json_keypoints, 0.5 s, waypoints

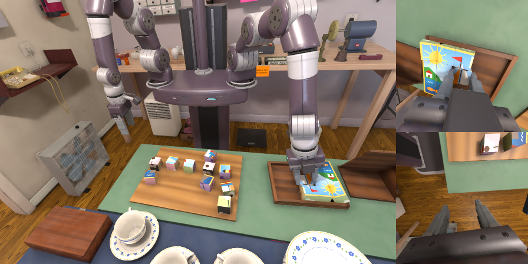R 288 -271 901, 0 0 -100, 99 10 0, 60. L 409 412 817, -2 23 -97, 6 -97 -23, 38. Base. Camera 894 202 1357, -78 -22 -59, -20 98 -9
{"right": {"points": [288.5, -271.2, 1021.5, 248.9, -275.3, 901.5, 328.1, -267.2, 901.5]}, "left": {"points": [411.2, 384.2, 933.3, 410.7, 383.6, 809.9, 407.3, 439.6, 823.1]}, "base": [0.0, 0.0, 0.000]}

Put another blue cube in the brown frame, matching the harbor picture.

{"right": {"points": [288.3, -271.0, 1021.4, 248.9, -275.4, 901.4, 328.1, -267.2, 901.5]}, "left": {"points": [411.1, 383.8, 930.3, 410.1, 401.8, 811.2, 408.9, 421.2, 815.8]}, "base": [-0.3, 0.2, 0.000]}
